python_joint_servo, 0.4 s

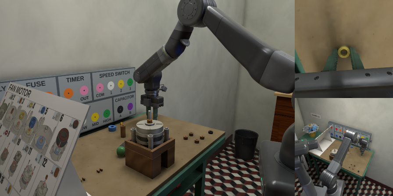R joints 20 64 60 0 56 -94, 637 -280 31, 0 0 -100, -96 28 0, 28. Torso joints 503. Base. Camera 243 608 381, 41 -88 -24, -91 -42 -1
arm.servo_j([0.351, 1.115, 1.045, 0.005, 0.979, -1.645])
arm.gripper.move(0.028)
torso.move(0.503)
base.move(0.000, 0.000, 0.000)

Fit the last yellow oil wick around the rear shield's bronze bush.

arm.servo_j([0.351, 1.100, 1.048, 0.005, 0.992, -1.645])
arm.gripper.move(0.001)
